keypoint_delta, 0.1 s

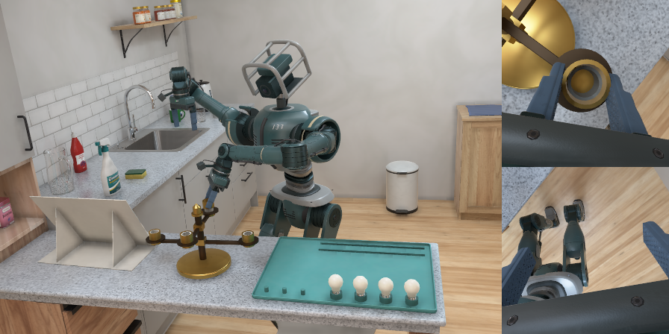R -311 483 2051, 0 100 0, -69 0 72, 110. L -224 723 1788, -45 89 -9, -21 -1 98, 41. Base. Camera 920, -3 32 95, 100 9 0

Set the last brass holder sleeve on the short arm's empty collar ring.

R500500500 L500505500502500491498500509 B500500500
